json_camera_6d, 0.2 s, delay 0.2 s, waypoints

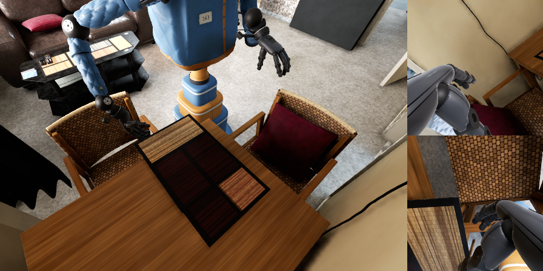R -276 -19 959, 95 26 15, -28 57 78, 73, tips 17 1 124, 28 92 125, 6 89 125, -16 90 122. L 287 -282 855, 18 76 63, -61 -42 68, 96, tips 17 13 122, 29 -106 123, 6 -107 125, -18 -107 121. Camera 757, -1 -62 -79
{"right": {"position": [-0.276, -0.019, 0.959], "rotation": [-0.122, 0.782, -0.611, -0.276, 0.565, 0.778], "gripper": 0.073, "thumb": [0.017, 0.001, 0.124], "index": [0.028, 0.092, 0.125], "middle": [0.006, 0.089, 0.125], "ring": [-0.016, 0.090, 0.122]}, "left": {"position": [0.287, -0.282, 0.855], "rotation": [-0.775, 0.503, -0.383, -0.606, -0.420, 0.675], "gripper": 0.096, "thumb": [0.017, 0.013, 0.122], "index": [0.029, -0.106, 0.123], "middle": [0.006, -0.107, 0.125], "ring": [-0.018, -0.107, 0.121]}}

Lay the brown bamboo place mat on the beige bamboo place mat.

{"right": {"position": [-0.249, -0.040, 0.961], "rotation": [-0.121, 0.783, -0.610, -0.278, 0.563, 0.778], "gripper": 0.083, "thumb": [0.017, -0.003, 0.124], "index": [0.029, 0.096, 0.125], "middle": [0.006, 0.097, 0.124], "ring": [-0.017, 0.096, 0.121]}, "left": {"position": [0.286, -0.282, 0.855], "rotation": [-0.776, 0.500, -0.385, -0.609, -0.432, 0.665], "gripper": 0.096, "thumb": [0.017, 0.013, 0.122], "index": [0.029, -0.106, 0.123], "middle": [0.006, -0.107, 0.125], "ring": [-0.018, -0.107, 0.121]}}
